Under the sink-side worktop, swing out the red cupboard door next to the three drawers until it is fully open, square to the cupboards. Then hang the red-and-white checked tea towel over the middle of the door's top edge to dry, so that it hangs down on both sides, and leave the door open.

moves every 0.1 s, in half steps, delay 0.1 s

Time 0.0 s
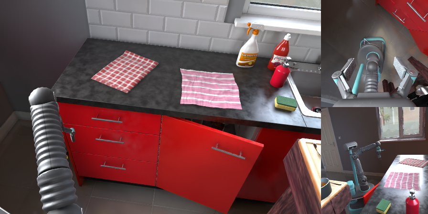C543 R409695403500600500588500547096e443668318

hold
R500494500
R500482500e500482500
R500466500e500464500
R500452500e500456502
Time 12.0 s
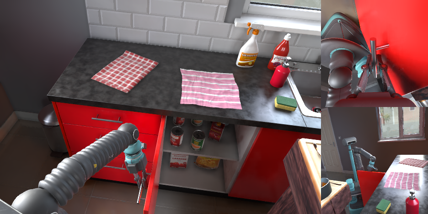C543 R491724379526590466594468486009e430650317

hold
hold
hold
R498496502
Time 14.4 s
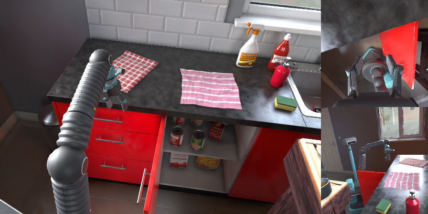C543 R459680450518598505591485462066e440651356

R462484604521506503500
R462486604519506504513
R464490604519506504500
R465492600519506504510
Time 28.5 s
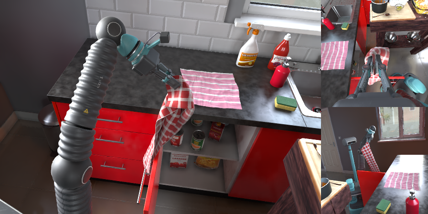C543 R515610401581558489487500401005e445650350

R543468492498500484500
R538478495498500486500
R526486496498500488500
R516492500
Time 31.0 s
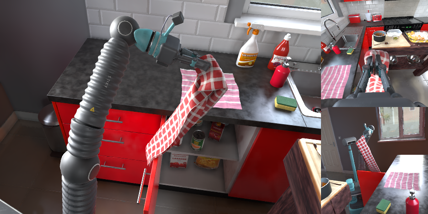C543 R534591399596524488487501401005e449651352

R544436494497500462500
R538442495497498466500
R534450495496498472500
R528460496497500478500
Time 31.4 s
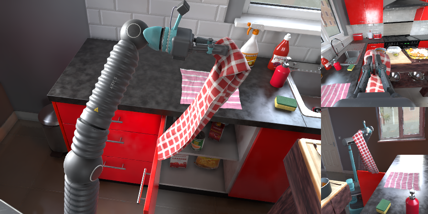C543 R543578397599500488488501401004e451651352

R522470499498500482500
R514480498498500486500
R506486497499500492500
R504492499499500496500
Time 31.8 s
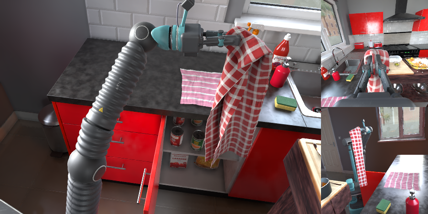C543 R547572397599488488488501401005e453652352

hold
hold
hold
hold
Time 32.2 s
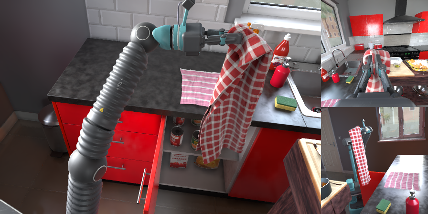C543 R548572397598487488488501401005e453652353

hold
hold
hold
hold
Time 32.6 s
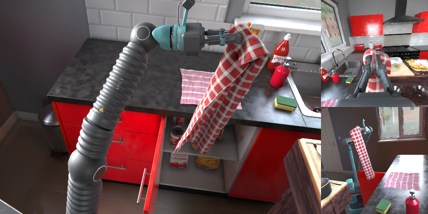C543 R548572397598487488488501401004e453652353

hold
hold
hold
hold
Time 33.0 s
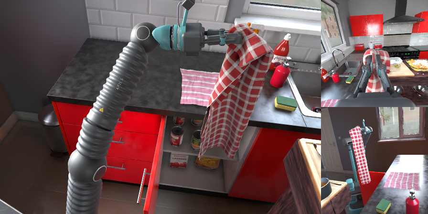C543 R548572397598487488488501401004e453652353

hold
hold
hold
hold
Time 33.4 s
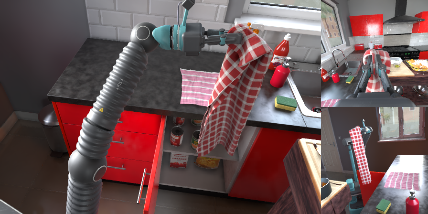C543 R548572397598487488488501401004e453652353

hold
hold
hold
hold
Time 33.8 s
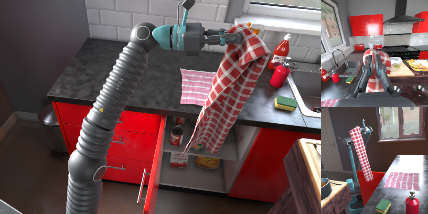C543 R548572397598487488488501401004e453652353

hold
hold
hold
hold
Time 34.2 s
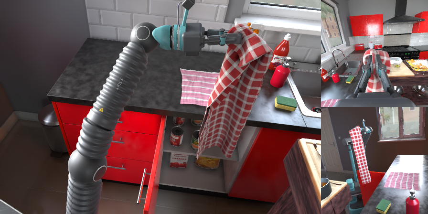C543 R548572397598487488488501401004e453652353

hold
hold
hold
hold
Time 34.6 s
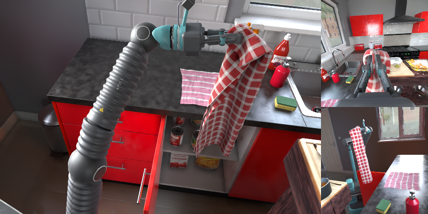C543 R548572397598487488488501401004e453652353

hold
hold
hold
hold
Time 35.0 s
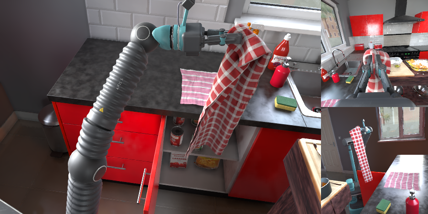C543 R548572397598487488488501401004e453652353

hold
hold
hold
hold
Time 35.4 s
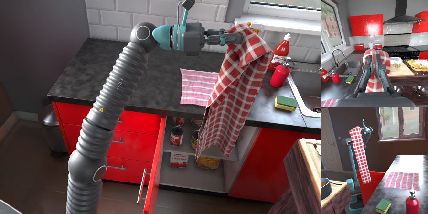C543 R548572397598487488488501401004e453652353

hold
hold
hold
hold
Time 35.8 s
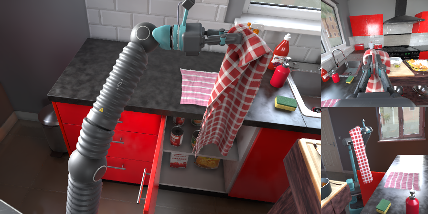C543 R548572397598487488488501401004e453652353

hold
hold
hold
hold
